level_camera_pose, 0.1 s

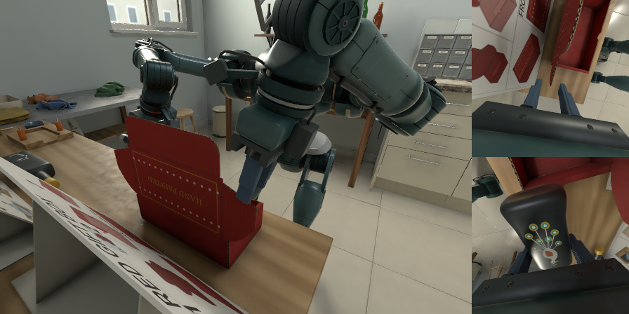R -229 268 570, -29 94 20, -55 1 -84, 67. L 26 181 268, -22 97 12, 54 2 84, 33. Base. Camera 1155, 0 45 89, 100 -1 0
R443567392471594520445501416067 L506545317478597512554502584033 B500500500

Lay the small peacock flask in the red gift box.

R454567383472594519445501416057 L507545317
